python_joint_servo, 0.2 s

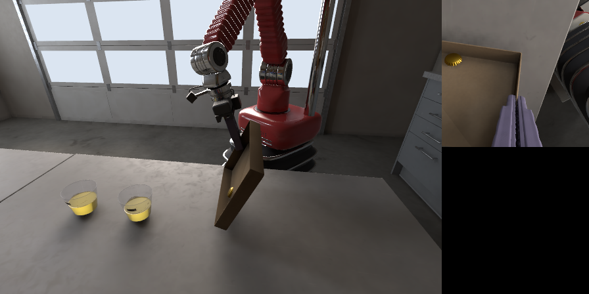R joints -23 27 104 17 61 -124, 448 254 861, -28 15 -95, -67 -74 7, 2. Camera 865 745 1180, -51 -73 -45, -81 58 -1
arm.servo_j([-0.398, 0.472, 1.819, 0.288, 1.070, -2.166])
arm.gripper.move(0.002)

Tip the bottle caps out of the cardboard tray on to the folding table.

arm.servo_j([-0.313, 0.493, 1.864, 0.454, 1.046, -2.283])
arm.gripper.move(0.000)
